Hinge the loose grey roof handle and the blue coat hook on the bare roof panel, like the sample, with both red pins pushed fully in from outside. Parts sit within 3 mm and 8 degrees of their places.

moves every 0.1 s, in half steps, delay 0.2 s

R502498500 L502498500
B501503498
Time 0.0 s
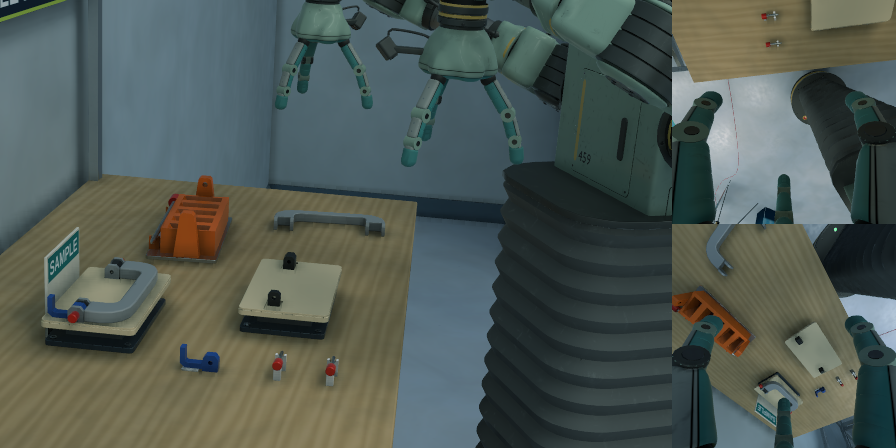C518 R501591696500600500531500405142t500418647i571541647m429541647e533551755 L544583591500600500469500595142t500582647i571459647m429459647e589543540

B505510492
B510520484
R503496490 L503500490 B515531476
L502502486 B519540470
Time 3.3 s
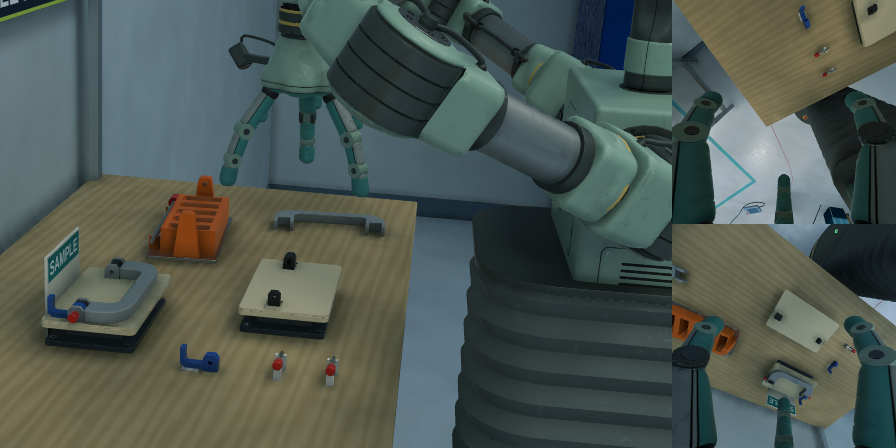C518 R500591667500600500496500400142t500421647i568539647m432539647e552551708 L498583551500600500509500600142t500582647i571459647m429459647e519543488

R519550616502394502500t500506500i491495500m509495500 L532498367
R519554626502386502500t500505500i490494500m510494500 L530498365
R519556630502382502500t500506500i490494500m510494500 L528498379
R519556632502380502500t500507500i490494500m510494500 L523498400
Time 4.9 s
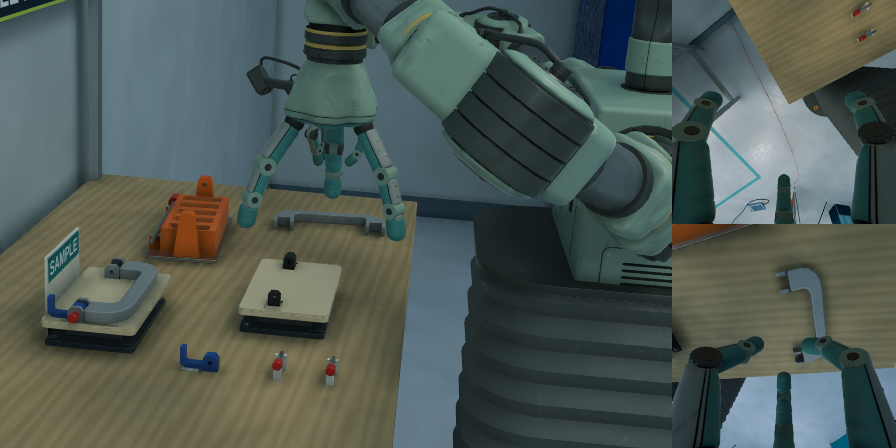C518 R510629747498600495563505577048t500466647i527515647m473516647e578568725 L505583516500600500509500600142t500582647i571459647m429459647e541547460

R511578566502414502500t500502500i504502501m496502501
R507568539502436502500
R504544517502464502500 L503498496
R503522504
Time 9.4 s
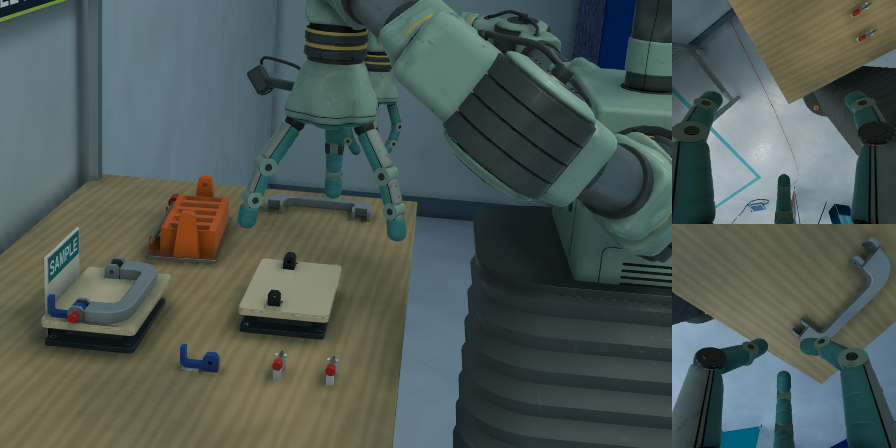C518 R528627762501600494501506600043t500470646i526515647m474515647e588570729 L505583517500600500509500600142t500582647i571459647m429459647e542547462

B501448498
B501452498
B500463498
B500478499
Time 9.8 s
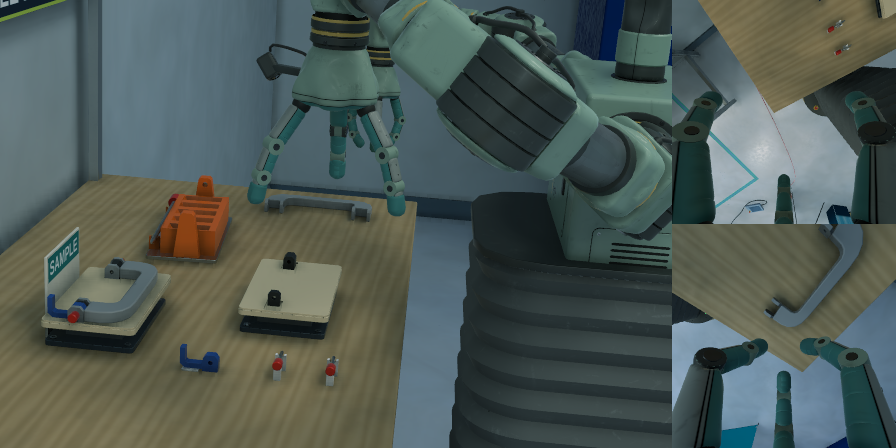C518 R531629783501600493502507600043t500470646i526515647m474515647e589570748 L507583539500600500510500600142t500582647i571459647m429459647e542547482

hold
hold
hold
hold
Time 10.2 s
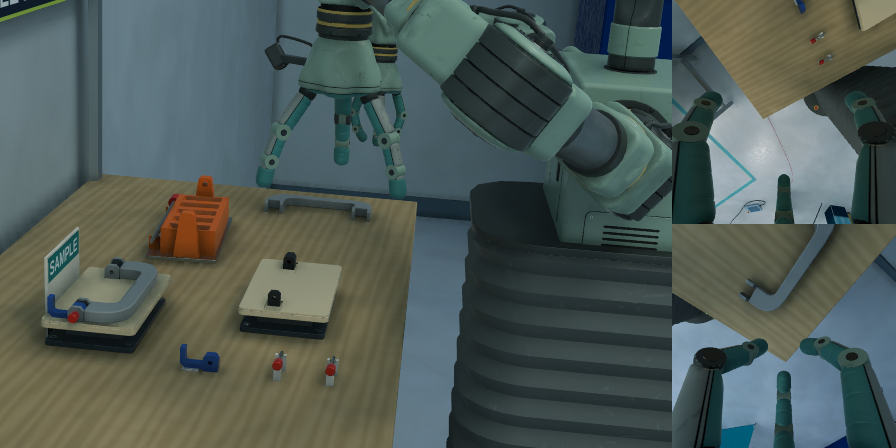C518 R532628794501600493502507600043t500470646i526515647m474515647e592570759 L508583549500600500510500599142t500582647i571459647m429459647e544547491

hold
hold
hold
hold
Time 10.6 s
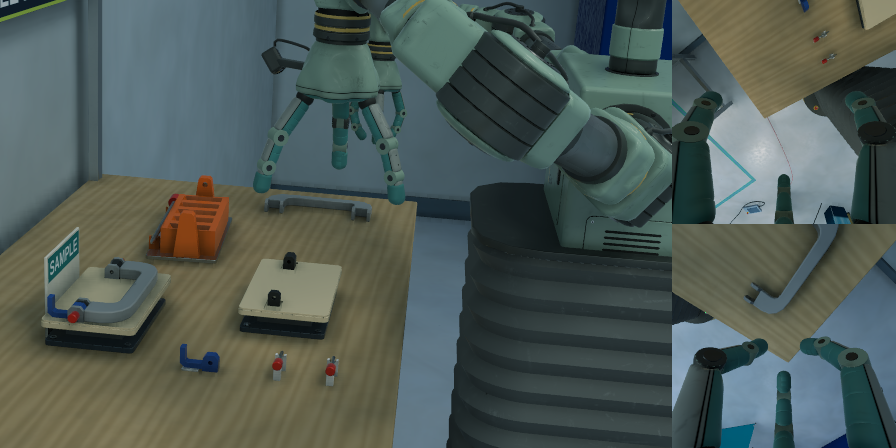C518 R532628792501600494502506600043t500470646i526515647m474515647e591570758 L507583548500600500510500600142t500582647i571459647m429459647e543547492

hold
hold
hold
hold
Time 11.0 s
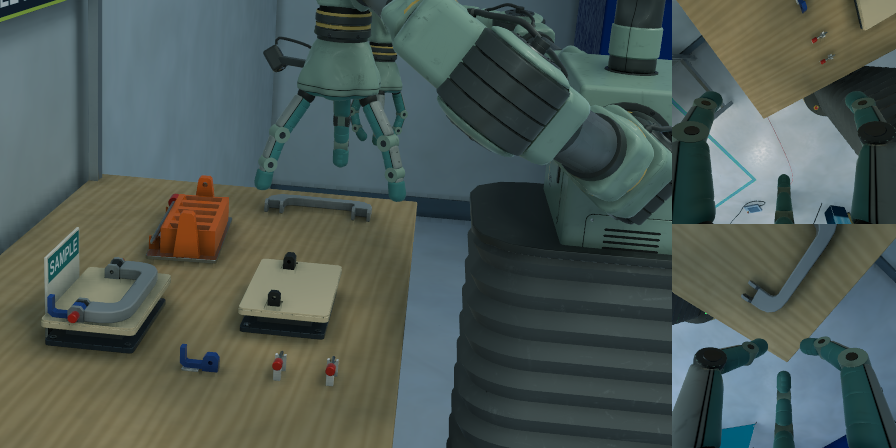C518 R532628793501600494502506600043t500470646i526515647m474515647e591570758 L507583548500600500510500599142t500582647i571459647m429459647e543547492

R481504493500502500500
R455510486500504500500
R421524475502508500500
R399538468502510500500
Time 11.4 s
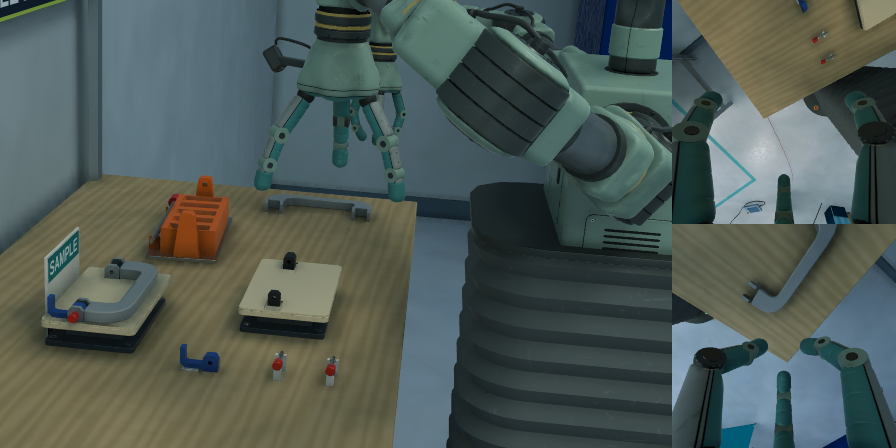C518 R531628793501600494502506600043t500470646i526515647m474515647e590570758 L507583548500600500510500600142t500582647i571459647m429459647e543547492

R395558468502512500500
R407574471502512502500
R438576480502510502500
R467568488502508502500
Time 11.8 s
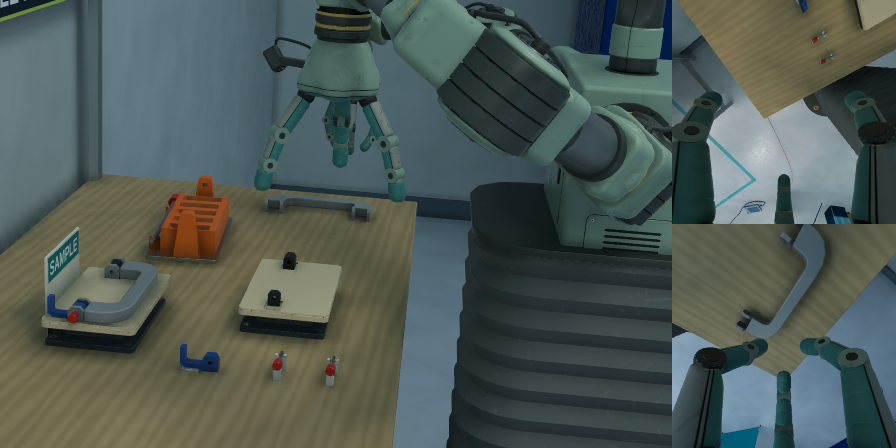C518 R517634789501600494507506600043t500470646i526515647m474515647e576570755 L507583548500600500510500600142t500582647i571459647m429459647e543547492

R491544495
R500520498500502502500
hold
hold
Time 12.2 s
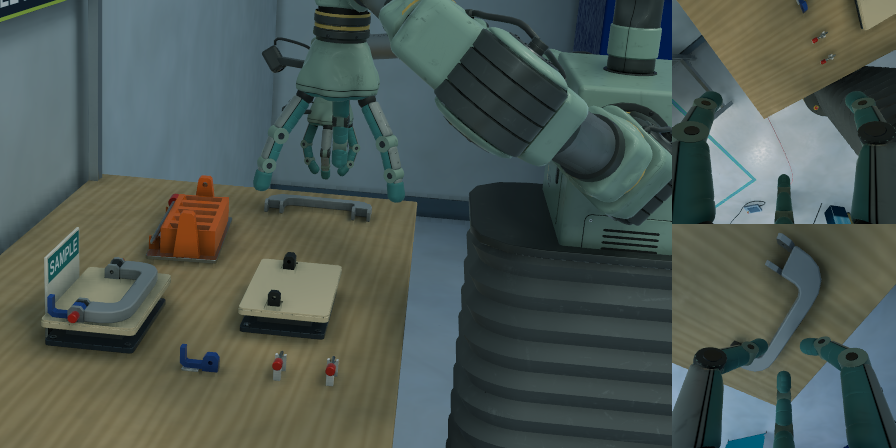C518 R509646787500600495512505599043t500470646i526515647m474515647e567576752 L507583548500600500510500600142t500582647i571459647m429459647e543547492

R501496496
hold
hold
hold
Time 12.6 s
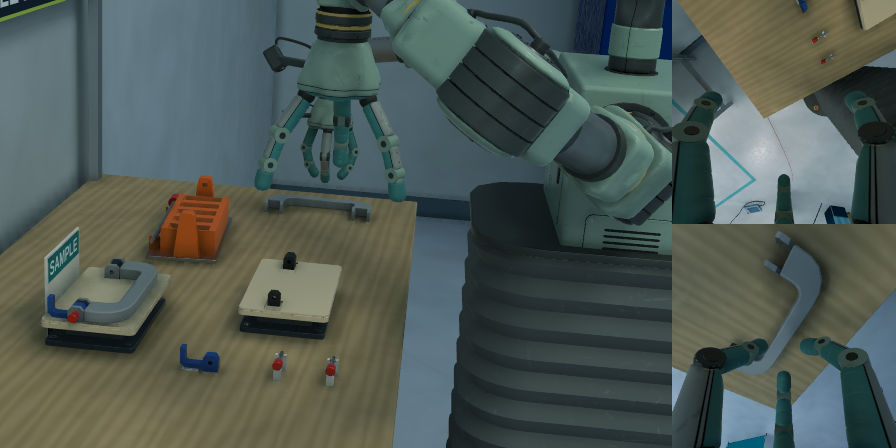C518 R509647787500600494512506599043t500470646i526515647m474515647e567576752 L507583548500600500510500600142t500582647i571459647m429459647e543547492

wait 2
R498510500
R496526503
R494542503
R494550501
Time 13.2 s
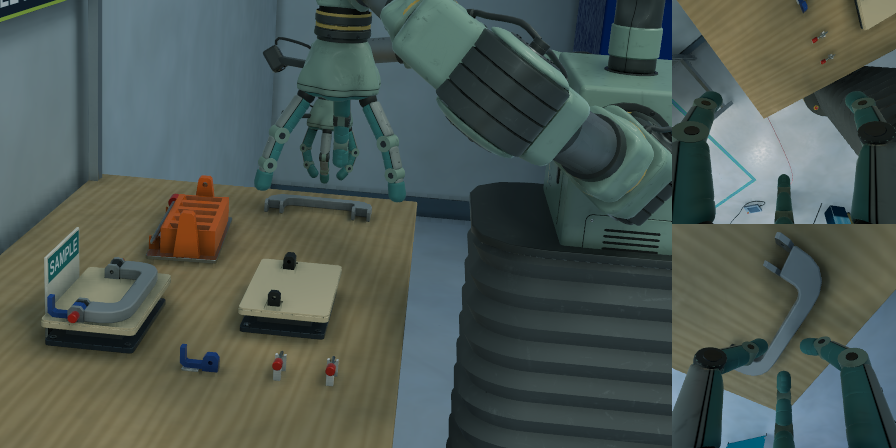C518 R508648787500600494512506599043t500470646i526515647m474515647e567577752 L507583548500600500510500600142t500582647i571459647m429459647e543547492

R498548498502500500500
R500542498t500503500i496498500m504498500
R503532496t500511500i490494500m510494500
R503524496t500511500i490494500m510494500
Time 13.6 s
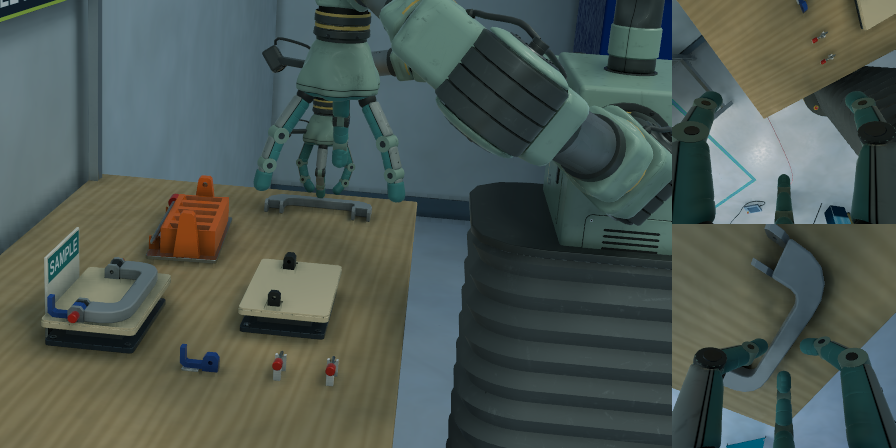C518 R507656788500600495512505599043t500470646i526515647m474515647e563581750 L507583548500600500510500600142t500582647i571459647m429459647e543547492

Rt500501500i497498499m503498499
R503506496t500509495i489492493m511492493
Rt500519489i479486485m521486485
Rt500524487i475483482m524483482
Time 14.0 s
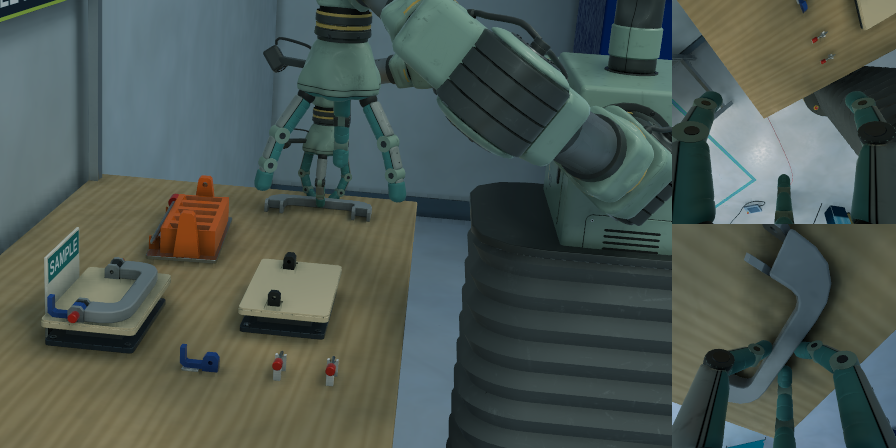C518 R507660788500600495513505599029t500475647i518512647m482512646e562584749 L507583548500600500510500600142t500582647i571459647m429459647e543547492

Rt500524487i482484486m518484486
Rt500526487i489483491m511483491
Rt500525487i491482491m510482491
Ri491481491m509481491
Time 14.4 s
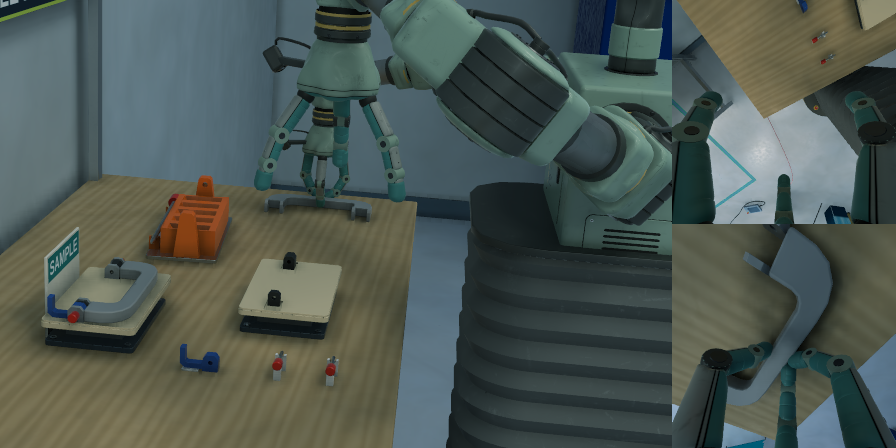C518 R507660787500600495512505599015t500477645i506510641m493510641e562584749 L507583548500600500510500600142t500582647i571459647m429459647e543547492

hold
Ri492481490m508481490
hold
Ri493480491m507480491
hold
Rt500526486i495480491m506480491
hold
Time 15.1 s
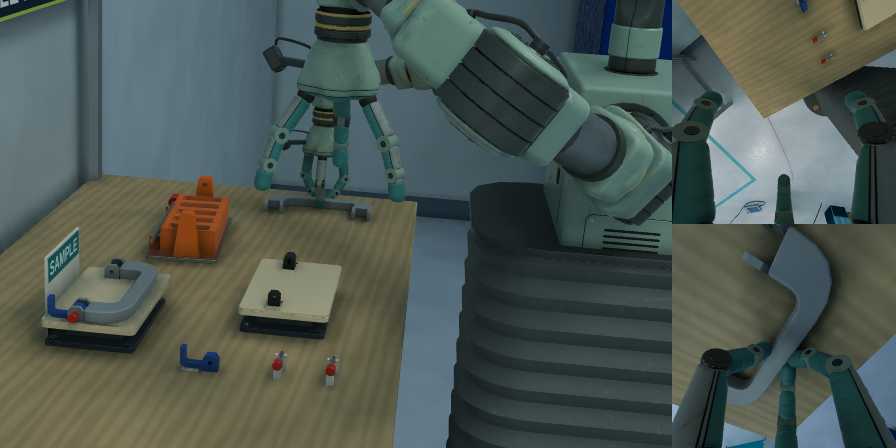C518 R507660787500600495512505599015t500477646i507509642m493509642e562584749 L507583548500600500510500600142t500582647i571459647m429459647e543547492

Ri496479492m504480492
R503486496500504500500t500525488i484485486m517485486
R503466496500508500500
R502434486502526500500
R502402470504548501500
R504388440504570499500
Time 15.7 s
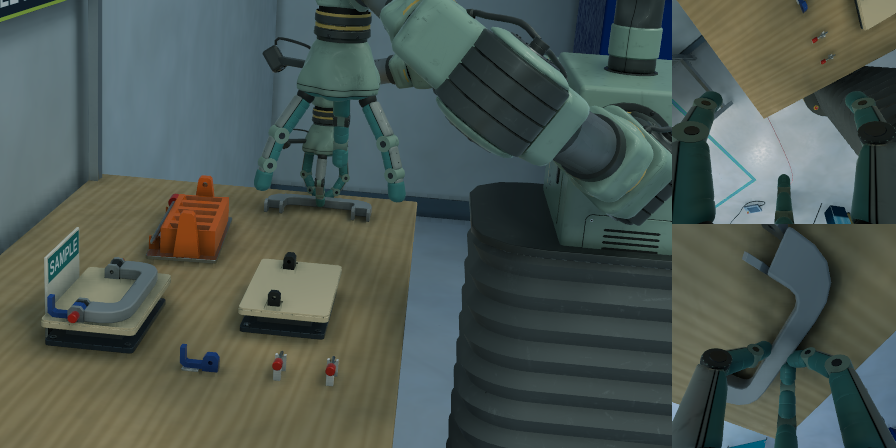C518 R507659787500600495514505599015t500476646i506509642m494509642e563584749 L507583548500600500510500600142t500582647i571459647m429459647e543547492

R506392412504584499500m514485487
R505406386502590498500
R504426365502594498500
R502442351503598496500
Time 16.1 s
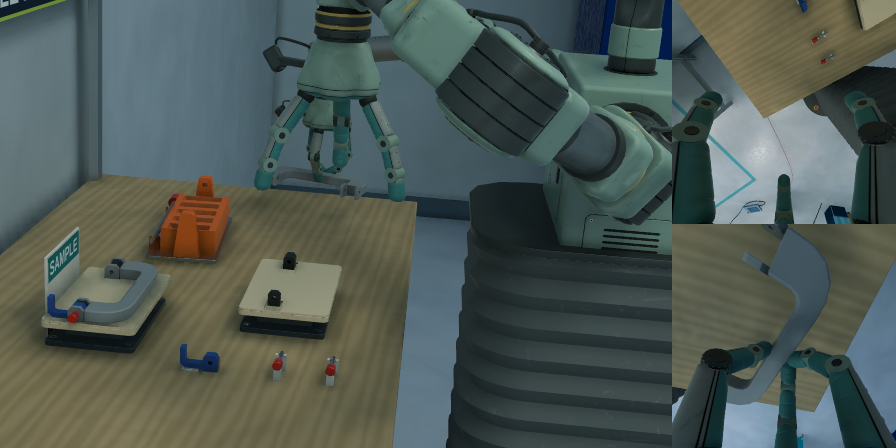C518 R507644780499600497545503589015t500476646i506509642m494509642e572574753 L507583548500600500510500600142t500582647i571459647m429459647e543547492

R503458339503602496500
R504468333501602496500
R506478337501598496500
R504486349499592496500
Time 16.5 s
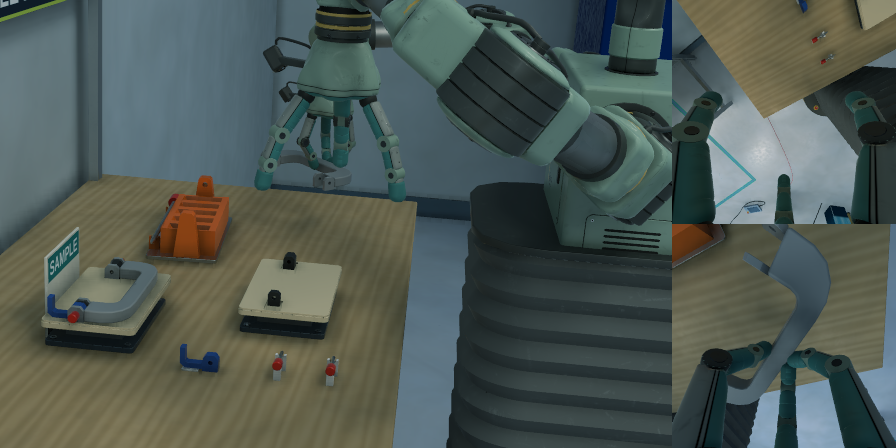C518 R507634758499600500584501554015t500476646i506509642m494509642e578570755 L507583548500600500510500600142t500582647i571459647m429459647e543547492

R504490377499576496500
R502494407498558498500
R503496446498534498500t500526487i485484486m513484487 L502498498
hold
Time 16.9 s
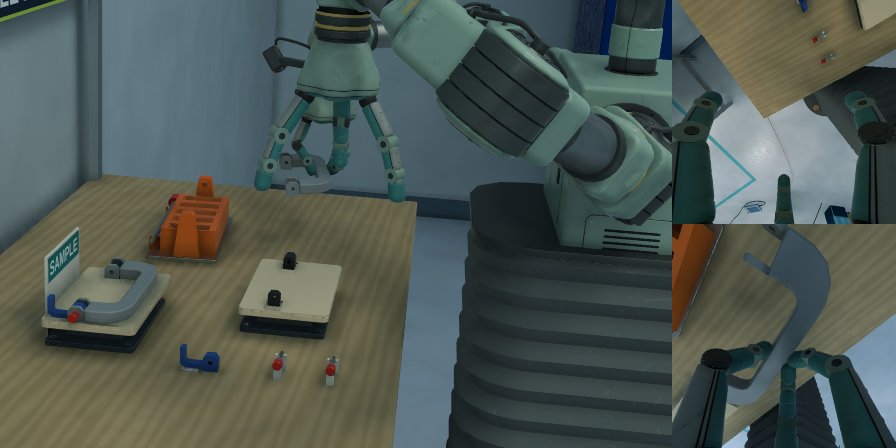C518 R507631733501600500600499505015t500476646i506509642m494509642e574570754 L507583548500600500510500600142t500582647i571459647m429459647e543547492

hold
hold
hold
hold
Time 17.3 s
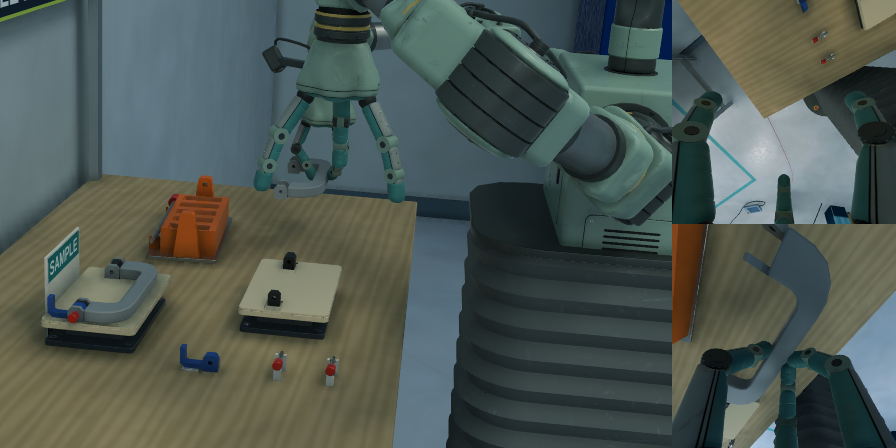C518 R507631726502600500599498490015t500476646i506509642m494509642e572570753 L507583548500600500510500600142t500582647i571459647m429459647e543547492

hold
hold
R500498500
hold
Ri486483486m513483487
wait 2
